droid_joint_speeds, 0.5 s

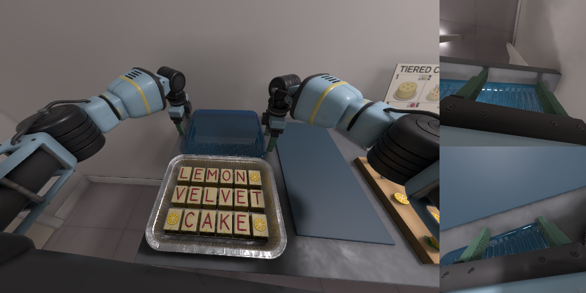R joints 119 13 -95 50 -84 90 -52, 645 -138 20, -12 0 -99, -99 2 12, 89. L joints 114 21 -82 49 78 -83 -63, 706 223 20, 12 -1 -99, 99 -1 12, 90. Torso joints 342. Base. Head 7 48. Camera 214 9 440, 66 8 -74, 12 -99 0

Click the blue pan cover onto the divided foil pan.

[-0.01, -0.03, 0.00, -0.01, 0.00, 0.00, 0.01, 0.19, 0.00, -0.04, 0.00, -0.03, -0.01, 0.00, 0.01, 0.18, 0.000, 0.000, 0.000, 0.000, 0.00, 0.00]
